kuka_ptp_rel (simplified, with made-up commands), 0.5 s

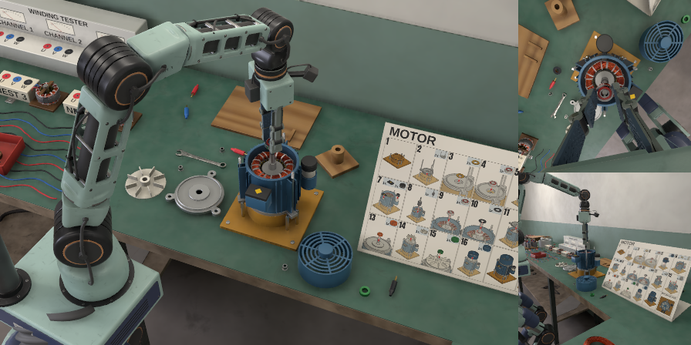R joints 50 14 33 99 -8 69 22, 444 -167 240, 0 0 -100, -60 -80 0, 30. Torso joints 295. Camera -557 -752 1358, 58 36 -73, 51 -86 -2

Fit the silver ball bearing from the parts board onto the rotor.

PTP_REL {A1 -0.37, A2 0.85, A3 -0.32, A4 1.07, A5 -0.51, A6 -1.72, A7 0.40}
GRIP(19.9)
